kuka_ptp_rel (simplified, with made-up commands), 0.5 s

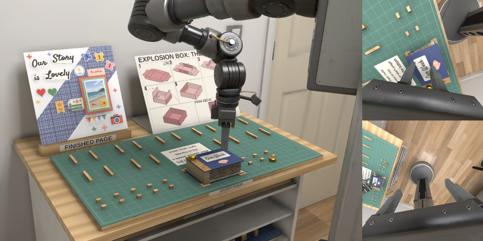R joints 158 7 -123 137 -27 33 -141, 305 -86 1318, 0 0 -100, 0 -100 0, 110. L joints 53 68 -91 131 -70 -33 -111, 273 384 942, 0 0 -100, -98 -21 0, 38. Torso joints 917. Base. Camera -842 189 1448, 89 27 -37, 30 -95 3

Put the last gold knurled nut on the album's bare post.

R: PTP_REL {A1 0.02, A2 -0.03, A3 0.03, A4 -0.04, A5 0.01, A6 0.06, A7 0.03}
L: PTP_REL {A1 13.43, A2 -16.33, A3 -11.57, A4 -4.42, A5 -1.71, A6 3.30, A7 35.11}
